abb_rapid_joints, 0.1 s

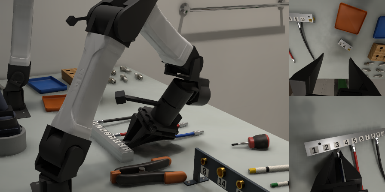R joints 24 30 101 63 62 11, 279 -104 818, -39 35 -85, -8 91 40, 19. L joints 12 7 89 84 91 10, 311 242 955, 0 2 -100, 4 100 2, 75. Camera -97 -1124 1278, 36 88 -30, 93 -37 2
T_ROB_R: MoveAbsJ [24.3,29.6,101.0,63.5,61.6,11.2], vmax, fine, tool0;
T_ROB_R: g_MoveTo 19.2;
T_ROB_L: MoveAbsJ [11.9,7.1,89.3,83.9,90.8,9.8], vmax, fine, tool0;
T_ROB_L: g_MoveTo 75.0;

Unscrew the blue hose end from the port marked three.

T_ROB_R: MoveAbsJ [32.7,31.9,92.3,71.6,79.2,26.0], vmax, fine, tool0;
